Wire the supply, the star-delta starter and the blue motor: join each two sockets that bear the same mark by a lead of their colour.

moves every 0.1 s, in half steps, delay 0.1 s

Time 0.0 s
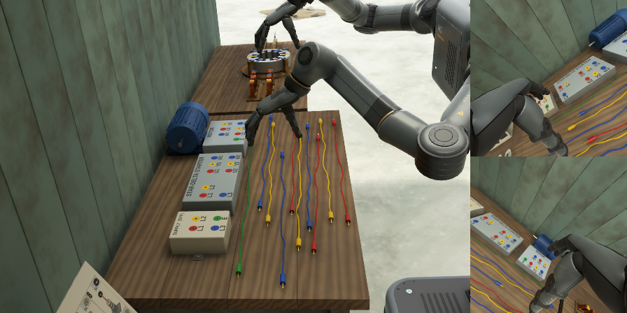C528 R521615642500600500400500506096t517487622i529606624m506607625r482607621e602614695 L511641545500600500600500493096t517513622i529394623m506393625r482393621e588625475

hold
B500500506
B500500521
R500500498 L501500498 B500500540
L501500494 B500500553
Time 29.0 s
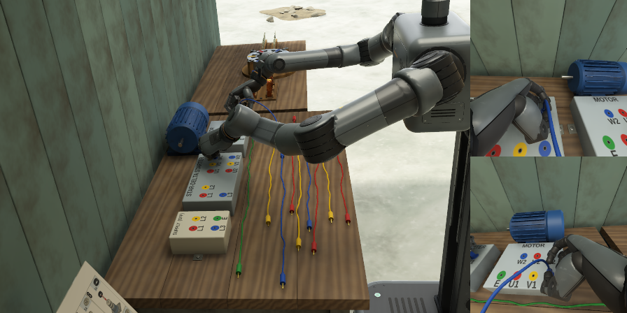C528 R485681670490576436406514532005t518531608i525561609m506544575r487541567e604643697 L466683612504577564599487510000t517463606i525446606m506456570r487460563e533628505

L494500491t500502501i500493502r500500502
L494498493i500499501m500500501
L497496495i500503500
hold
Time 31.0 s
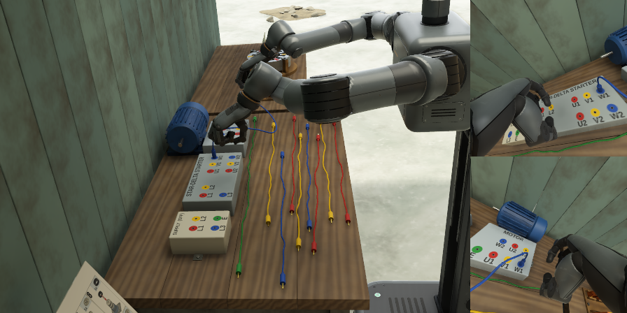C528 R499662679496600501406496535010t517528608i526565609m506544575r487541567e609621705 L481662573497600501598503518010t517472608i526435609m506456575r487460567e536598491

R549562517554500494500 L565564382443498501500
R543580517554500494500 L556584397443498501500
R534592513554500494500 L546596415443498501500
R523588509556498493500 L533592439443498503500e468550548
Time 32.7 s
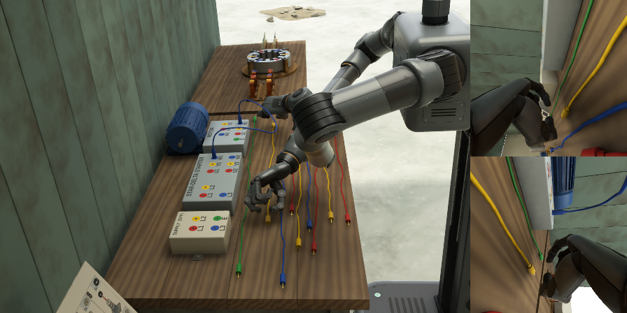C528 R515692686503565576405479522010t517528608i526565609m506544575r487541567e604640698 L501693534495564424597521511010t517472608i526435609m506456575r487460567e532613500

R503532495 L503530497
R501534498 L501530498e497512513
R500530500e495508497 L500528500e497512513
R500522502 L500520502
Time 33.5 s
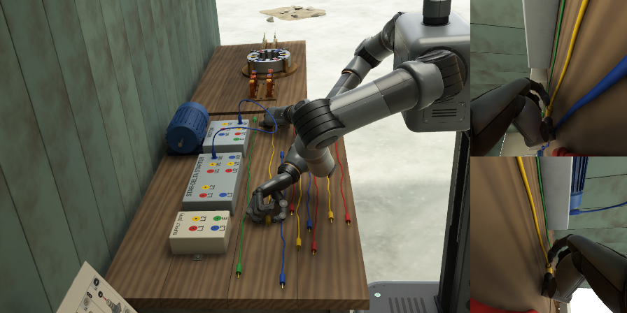C528 R516702685503564577404479521010t516528607i526565609m506544575r487541567e603644696 L501701534495564424597521512010t515472607i526435609m506456575r487460567e532618503

Lt504501500
hold
Rt501504500i499496500 L502506500t503496501i500504500
R499502502i500495500 L502502500t502496501i500505500
R499500502 L500500498
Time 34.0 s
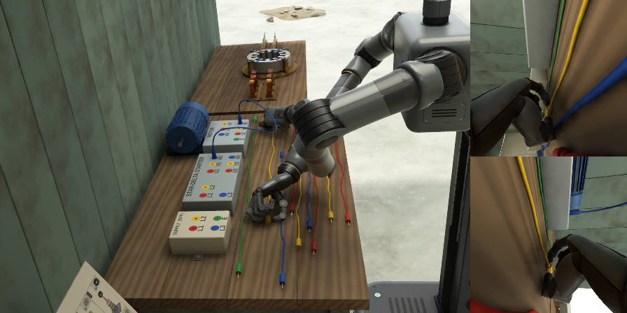C528 R516702685503564577404479521009t516528607i526564609m506544575r487541567e604644696 L501701534496565424597521512009t516471607i526435609m506456575r487460567e532618502

Rt500502500i499495500 Li499505500
Ri499495500 Lt501498500i499505500
Rt500501500i499495500 Lt501498500i499505500
Rt500503500i500499500 Lt501497500i500505500
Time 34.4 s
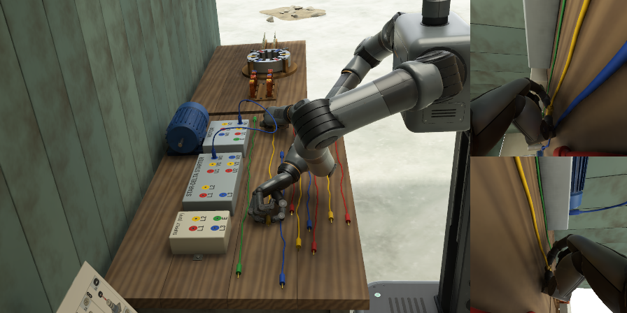C528 R515701685503564577404479521003t517532607i525559609m506544575r487541567e604644696 L501700534496565424597521512003t516469608i525442609m506456575r487460567e532618502

Rt501501499i500498498 L500502500t501500499i500501499
Rt501504498i500495497m500500497r500500497 Lt502496498i500505498m500500499r500500499
Rt501507496i499492495 Lt502492496i500508495m500500497r500500497
Rt501506498i500493497m500500497r500500497 Lt502491496i499509495
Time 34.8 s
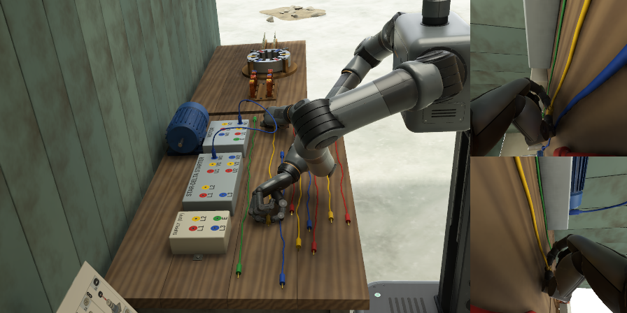C528 R516701685503564577404479521001t517533607i525557608m506544574r487541566e604644696 L501700534495564424597521512001t516468608i525444609m506456575r487460566e532618502

Rt501506497i499493496m500500497r500500497 L501502498m500500497r500500497
Rm500500497r500500497 Lm500500497r500500497
R500496502t502511495i499488493m500500497r500500497 L500498500t503486494i499513492m500500497r500500497
R500486500498498500500t504519490i499482488m500500497r500500497 L500490498t504479489i498520486m500500497r500500497
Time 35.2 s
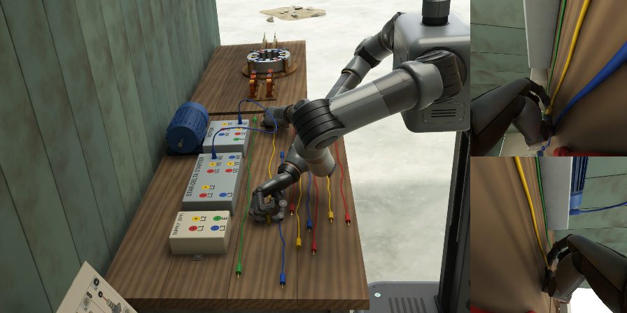C528 R516701685503564577404479521000t517534607i525557608m506544570r487541562e604644696 L501700534495564424597521512001t516467607i525444609m506456571r487460563e532618502

R498468499494496499500t503517491i498483489m500500497 L500474500506500499500t505477488i499521485m500500497r500500497
R498446499485496495500t503513494i499487492m500500497r500501497 L499454502516500498500t504481491i498518488m500500497
R496422499476494493500t502509496i499490494m500500497 L494432508524500498500t504486493i499514490m500500497r500499497
R491398496470490493500t503510495i499489493m500500497r500501498e518412535 L487412515531500499500t504488494i499513491m500500497e519434448
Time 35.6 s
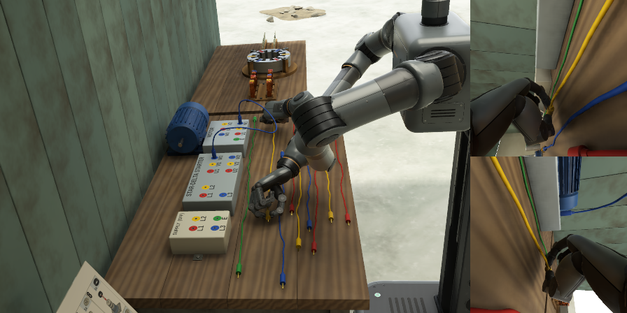C528 R515695685502569573404482520000t516534607i525557609m506544566r487541559e605639699 L501695534496569427597519513000t515466608i525444610m506456567r487460559e533614498

R486384493465488492500t504513494i499487491m500501498r500501499 L483402524534502498500t504485492i499515489m500500497
R481372488463488490500t504515492i499485489r500501499 L478394536537502500500t505483491i499517488m500499498r500499499
R479376482463488490500t505517491i499483488 L471396544536502498500e525444465
R475384481465488490500t505519489i499481486 L465400553538502497500t504485493i499515490r500499499e519448483
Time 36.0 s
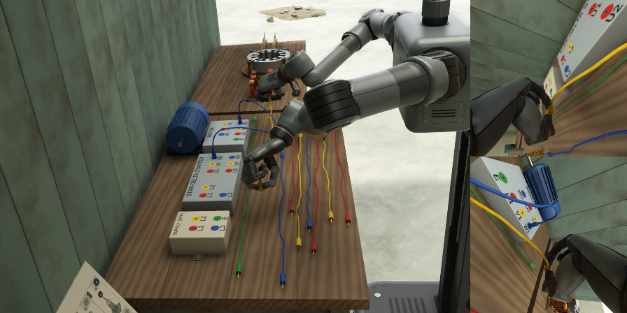C528 R512671683502585553401492515000t516534607i525557609m506545563r486542557e609619705 L498675541496585447598515516000t515466608i525444610m506456563r487458557e538600487

R468400479465488490500t505522488i498479484 L459414563538502497500t503489494i499512492r500499499
R465424475462488488500t505520488i499480485 L455434570536500498500r500499500
R461446472462488488500t505516491i499484488m500501499r500501499 L450454575536500498500
R458470471463488490500t505512494i499488491m500501498r500501498 L449474580537502500500t504487494
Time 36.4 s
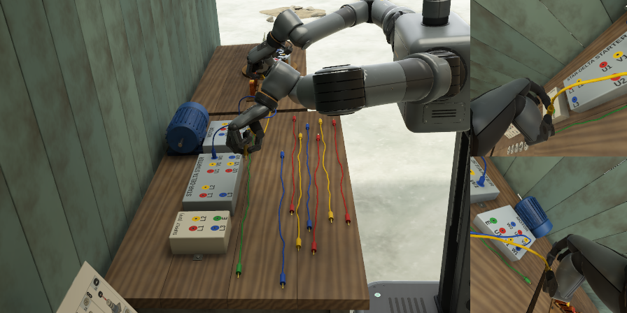C528 R506649677505596529400503506000t515534607i525556609m506545563r486543556e607607706 L489656555498596473598507518000t515467608i525444610m506455563r486457556e540592486

R458486471463488490500t504509496i499490493r500501499 L449488580537502500500t504485493i499515490
R458496471463488490500m500499500 L451498579537502500500t505483491i499517488e482516527
R458500471463488490500r500500501 L451502579539502499500t505480489i499519486e482518529
R461502472463488492500 L452502575539502499500t505478487i498521484
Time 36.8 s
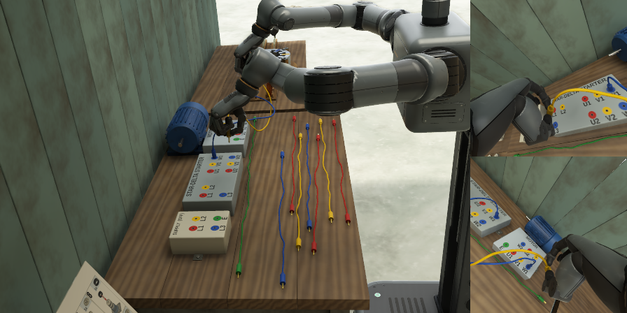C528 R496645670511599502401511495001t516534607i525556609m506546562r486544555e598614704 L478652574499600501598501518000t515467608i525444610m506455563r486457556e536595492

R464502476463488492500 L456506568537502500500t506476486i498522482
R468502479463488490500 L460510559537500500500
R473508482465488490500 L468518547537500500500
R478522485465490492500 L474530539539502499500
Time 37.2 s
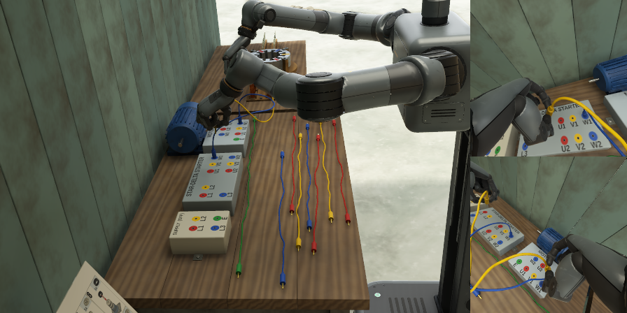C528 R489645664519595475403515482000t516534607i525556609m506545562r486544556e588620700 L469653590501596529598494516000t514466607i525444610m506455563r486457556e533601497

R481540488465490492500 L478546530539502499500
R484564493465488492500 L484562520536500498500e506554490
R489580496470490493500t503510495i499489493m500500501r500499500 L490574511531500499500
R496594501478494495500t504513494i499487491 L496580507522502499500
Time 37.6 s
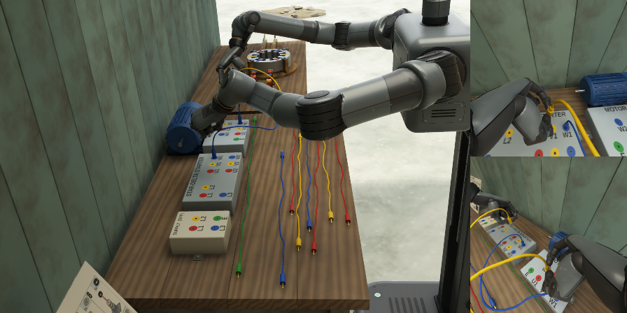C528 R484653660528584453406515469000t516534607i525556609m506545562r486544556e581628695 L464661598503584554598488513000t513466607i525444610m506455563r486457556e533611496

R498592500487496497500t504515492i499485489e494532481 L501572504515502501500
R500580500t504518490i499483487 L502558500508500500500t508480488i499520484
R502560500t504522488i498479485 L501544498t507484491i499517488m500499499r500499499
R502540501500500500500t503519490i498482488 L502530500t507488494i499513491m500499498
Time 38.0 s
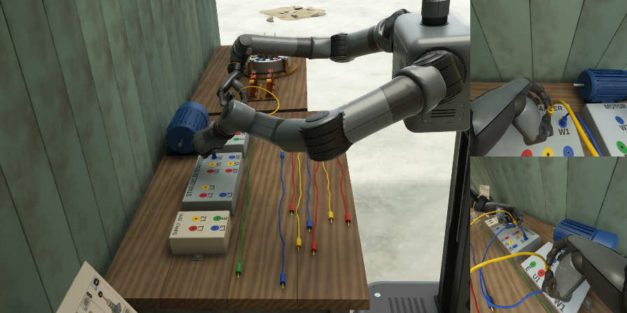C528 R484672660533577445408514464001t517534607i525556609m506545563r486543556e579636691 L463676600504577564599486510000t513466607i525444610m506455563r486457556e535622496

R501522504t503515493i499485491m500501498r500501499 L500516500t506489495i499512492m500500499r500500499
Rt503512495i499487493m500501499 Lr500501500
Rt504513494i499486491
R500500500t504516492i499484489m500500501r500500501
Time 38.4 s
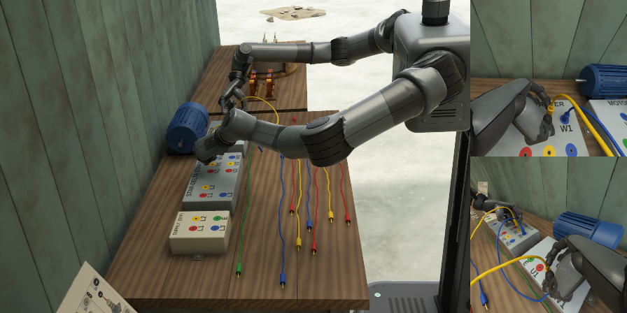C528 R484678660533577445408514464001t516534607i525556610m506545562r486543555e579638690 L463680600504576564598486510000t516466608i525444610m506455562r486457555e536625496

Rt504519490i498482487 L500500500
Rt505521488i499480485
Rt505522488i498479484
Rt506524486i498477482
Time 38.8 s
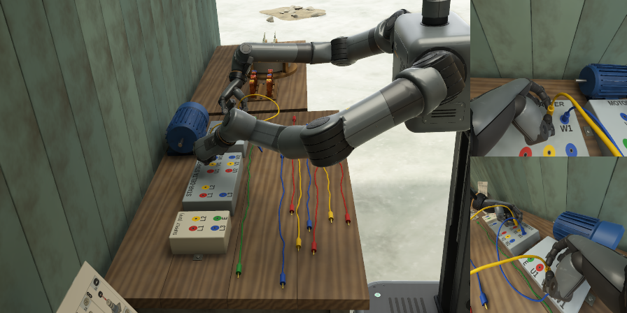C528 R484678660533577445408514464000t515534607i525556610m506545563r486543556e579638690 L463680600504577564598486510000t516466608i525444610m506455562r486457556e536625496

Rt506525485i498476481 Lm500500501r500500501
Rt507525485
Ri498476480
hold
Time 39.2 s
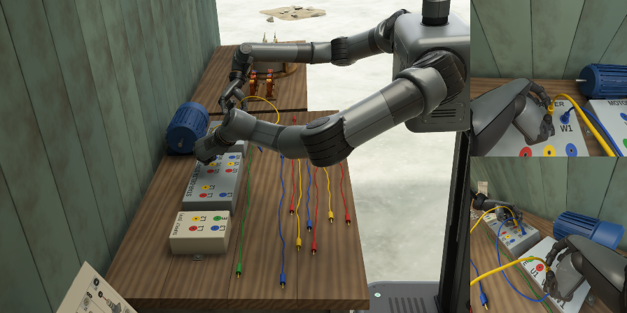C528 R484678660533577445408514464000t514534608i525556611m506545563r486543556e579638690 L463680600504577564598486510000t516466608i525444610m506455563r486457556e536625496

Rt506523487i498477482
Rt506519490i499480486r500500499
Rt505515493i499484489m500500499
Rt505513494i499486491
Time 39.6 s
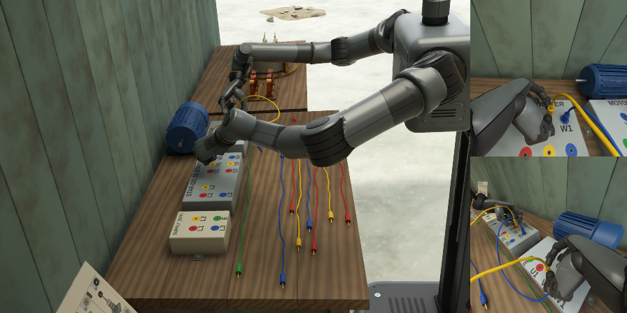C528 R484678660533577445408514464000t514534608i525556611m506545563r486543556e579638690 L463680600504577564598486510000t516466608i525444610m506455563r486457557e536625496

hold
Rm500500501r500500501
hold
R498500500
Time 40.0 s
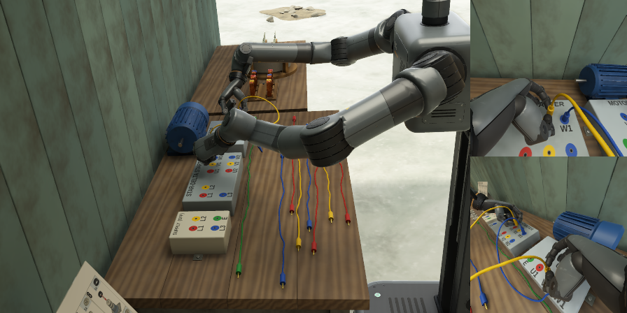C528 R484678660533577445408514464000t515534608i525556611m506545563r486543556e579638690 L463680600504577564598486510000t516466608i525444610m506455563r486457557e536625496

R496502501501500494500 L500506498502500501500
R496506501499500488500 L500512498504500501500
R496506499499500488500 L499512496504500499500
R496504499500500492500 L499510496504500499500
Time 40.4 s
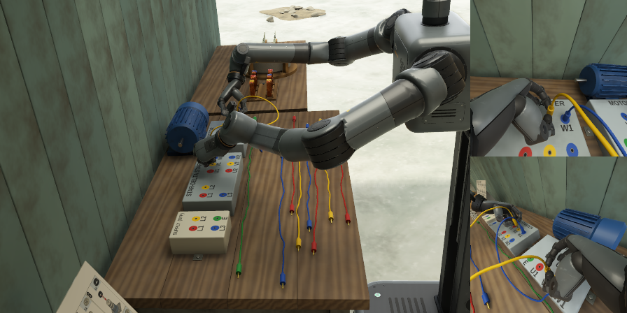C528 R484679660537575445409519464000t515534608i525556611m506545563r486543556e577638688 L463682599504575566599486510000t516466608i525444610m506455563r486457557e536627496

R499506502 L500508500
R500506502 L500508502
R500508502 L500508502
R500510500t504515492i499485489 L500508500
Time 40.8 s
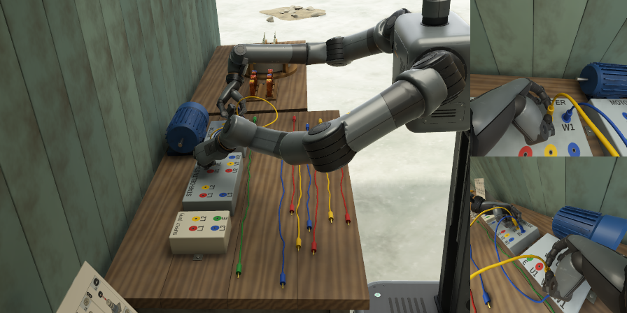C528 R483680660539574445409521464000t515534608i525556611m506545563r486543556e575637687 L463684599504574567598486510000t516466608i525444610m506455563r486457557e537628496

R500506500t504515493i499485490 L500506500
Rt504516492i499484489
Rt504514493i499486490
Rt504515493i499485490
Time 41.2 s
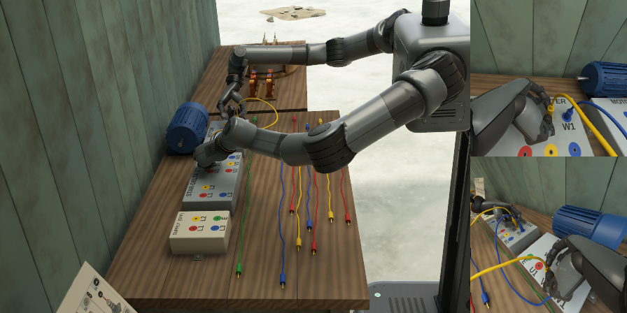C528 R483681660539574445409521464000t515534608i525556611m506545563r486543556e575638687 L463684599504574567599486510000t516466608i525444610m506455563r486457557e537629496

Rt505518491i499483488
Rt505520489i498481486
Rt506522487i499479483
Rt506524485i498477481
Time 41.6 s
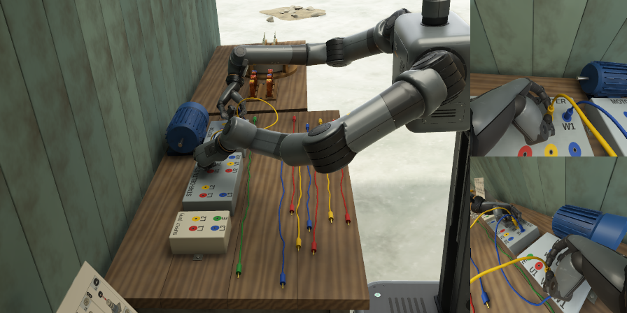C528 R483681660539574445409521464000t515534608i525556611m506545563r486543556e575638687 L463685599504574567599486510000t516466608i525444610m506455563r486457557e537629496

Rt507525484i498476480
Rt507526483i498475479
Rt507526484
R500502500 L500502500
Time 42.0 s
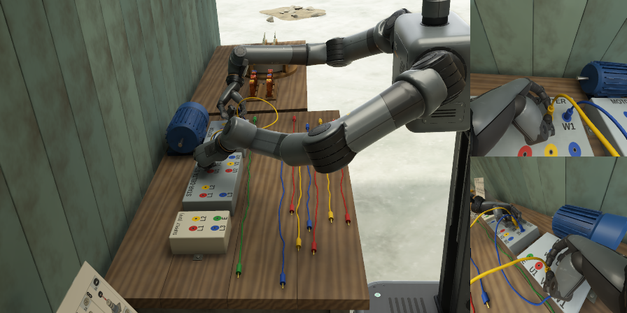C528 R483681660539574445409521464000t514534608i525556611m506545563r486543556e575638687 L463685599504574567599486510000t516466608i525444610m506455563r486457557e537629496

R500506500 L500506500
R500510500 L500508500
R498512500 L500510500
R498514500 L500512500t504486493i499514491
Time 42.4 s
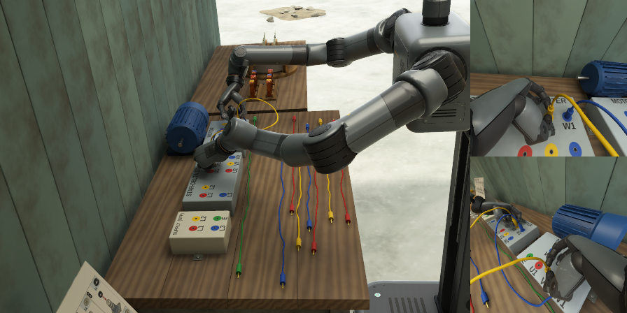C528 R483682660539574445409521464000t514534608i525556611m506545563r486543556e575638687 L463685599504574567599486510000t516467608i525444610m506455563r486457557e537630497

R498512500 L500514500t504484491i499516489
R500508500 L500510500t504481489i498518487
Lt505479488i499520485
Lt505477486i498522483
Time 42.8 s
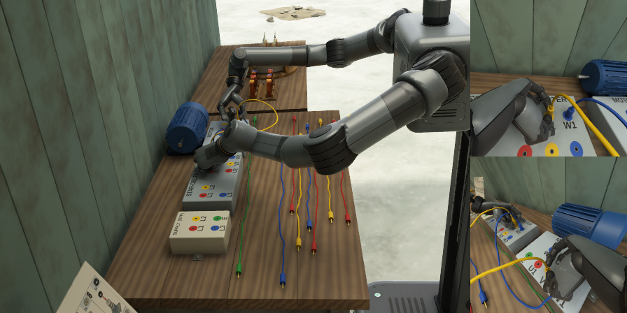C528 R483683660539574445409521464000t514534608i525556611m506545563r486543556e574638686 L463686599504574567599486510000t515466608i525444610m506455563r486457557e537630497

Lt506476485i498522482
hold
R498512500 L500510500
R498516500 L500516500
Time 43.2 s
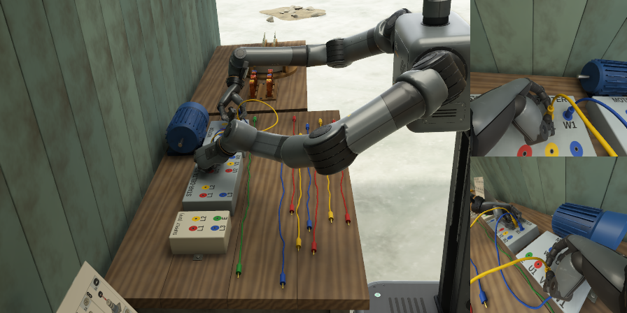C528 R483683660539574445409521464000t514534608i525556611m506545563r486543556e574638686 L463686599504574567599486510000t515466608i525444610m506455563r486457557e537630497

R500522500 L500522500e500502502
R500526500 L500530500
R499526502 L500532500
hold
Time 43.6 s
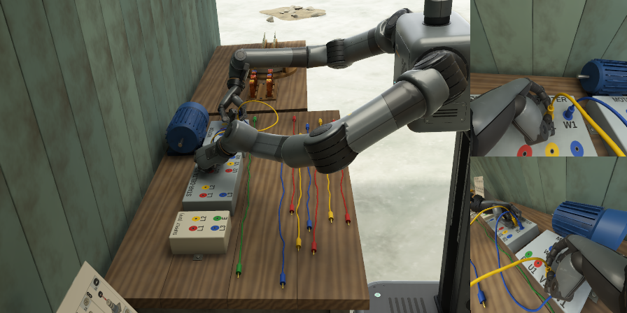C528 R484684659538574445409520464000t513535608i525555611m506545563r486543556e574639686 L463687599503575566599488509000t516466608i525444610m506455563r486457556e537630497

hold
hold
hold
R498510500 L500516500t503486493i499514491
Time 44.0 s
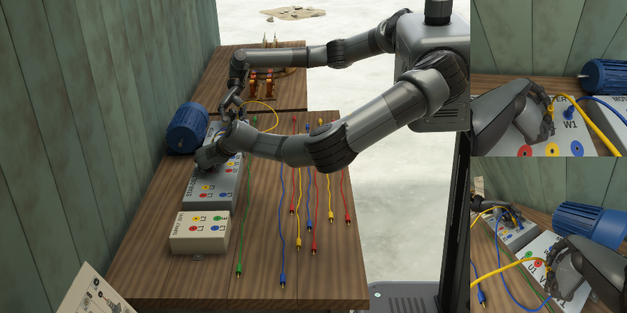C528 R484685659538574445409520464000t513535608i525555611m506545563r486543556e574639686 L463687599503575566599488509000t516466608i525444610m506455563r486457556e537630498

R498502500 L500502500t500499499i500502499
R500500500 L502492500501498496500t500501500i500499500
R500498500 L502482500500498498500t500502500i500498500
L502472501498500500500t500503500i500498500
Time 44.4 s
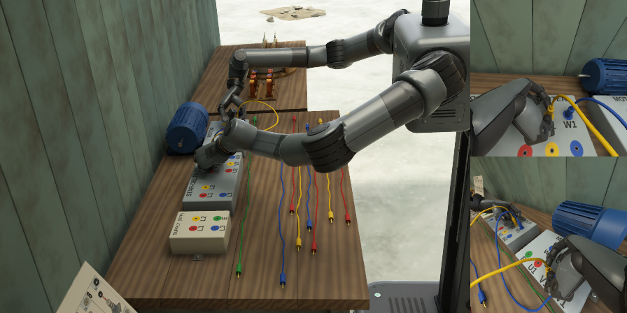C528 R483684659539574445409521464000t513535608i525555611m506545563r486543556e575639686 L463686599504576565598486510001t515467608i525443611m506455563r486457557e537629497

L502472501496500501500t500503500i500498500
L501482504t500503500i500497499
L500494502t500501500
Lt501500500i500497499m500501505r500502504
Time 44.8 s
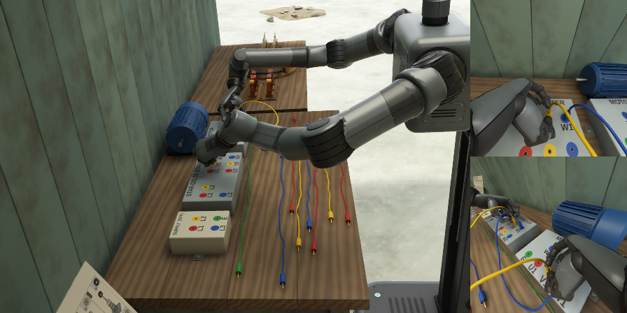C528 R484684660539574445409521464000t512535608i525555611m506545563r486543556e575639686 L463681599504577564599486511006t515470608i525440610m506455563r486457557e536626496

Lt502499500i500499500m500500506r500502506
Lm500500506r500502507
Lt501499500m500500506r500501506
Rt509524486i498478482m500499501r500499501 L500502498t501495500i500506499m500501507r500500505
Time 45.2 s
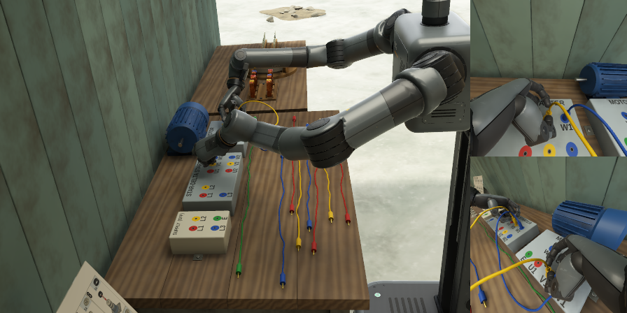C528 R484684660539574445409521464000t512535608i525555611m506545563r486543556e575639686 L463681599504577564599486510006t517469608i525438610m506455569r487460563e536626496

R498500499t507512493i499489490m500499505r500498504 Lm500501505r500500503
R498502499t505498498i500504496m500498508r500498506 Li499506499
Rt505493500i501510498m500500506r500497507 Lt500497500i500501500
R500500500t505492500i501511499m500500506r500499507 L500508500t501492495i499510494m500500499r500500499
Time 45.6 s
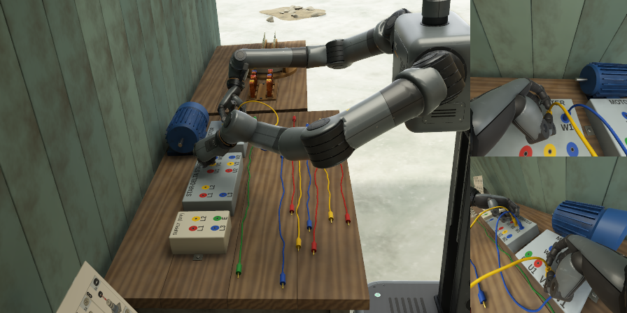C528 R483685659539574445409521464000t515534607i525557608m506544569r487541561e575639686 L463681599504577564599486510000t517466608i525443609m506456575r487460567e536626496

Rt503493501i501508501m500500505 L500522500t503481488i498519486m500500497r500500497
Ri500502500 L501532498t505474482i498525479
R500502502t499500500 L502534500m500500497r500500497
Ri500499500 L502528501t506473482i498526479m500500497r500500497
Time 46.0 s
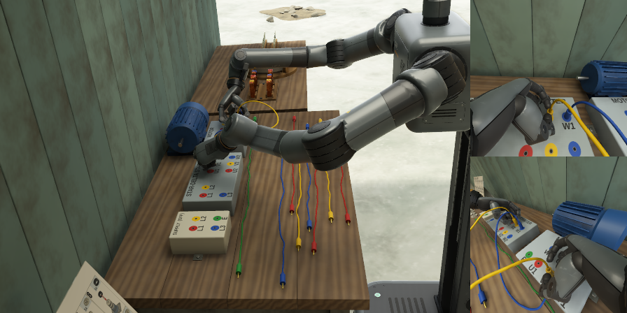C528 R484684659539574445409521464013t519526608i526566609m506544575r487540567e575639686 L463684599503577564599487511000t516466607i525443609m506456572r487460564e536628497

L502518501t507472481m500500497r500500497
Lm500500497r500500497
Rt500501500
Lm500500497r500500497
hold
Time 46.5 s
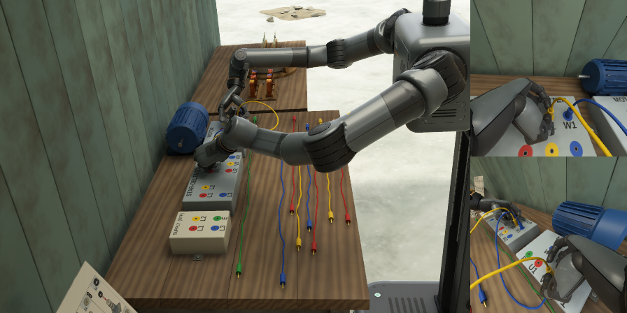C528 R484684659539574445409521464011t517527608i526565609m506544575r487541567e575639686 L463685599503576564599487511000t515465608i525443609m506456568r487460560e537629497

R498502500
R496502501 Lt508472480m500500497r500499499
hold
hold
Lm500499499r500499499
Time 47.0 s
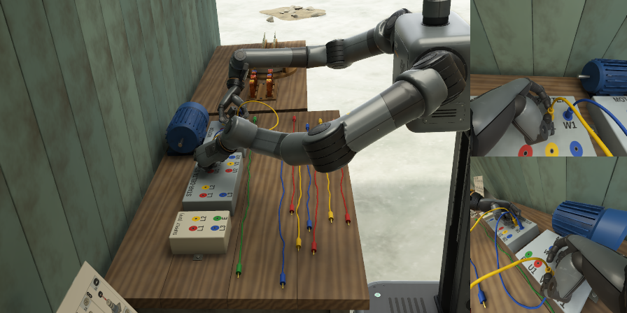C528 R483684659539574445409521464011t517528608i526565609m506544575r487541567e574639686 L463685599503576564599487511000t515465608i525443609m506456564r487459558e537629497

hold
Lt506478486i498521486
L502508501t502492496i499508496
L502502500t500501500i500499500m500501500r500501501
L502494500t500502500e497486497
L502486501t500503500i500498500
R501500498 L502478501t500503500i500497500
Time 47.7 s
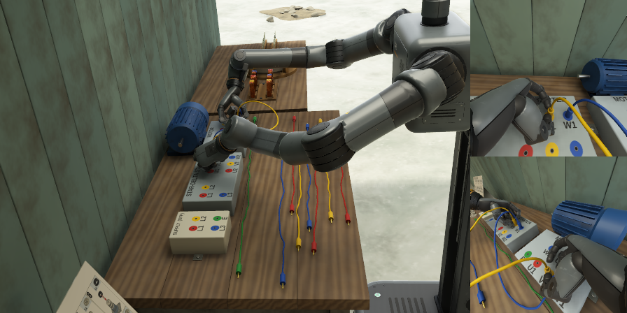C528 R483685660539574445409521464011t517528608i526565609m506544575r487541567e575639686 L463685599504577564598486511000t515466608i525442609m506456563r487459557e536628497

L502480501t500503500i500496500
R500500498 L500488500i500497500m500500502r500500501
Lt501501500i500499500m500500506r500501505
Lt502500500m500499507r500501506
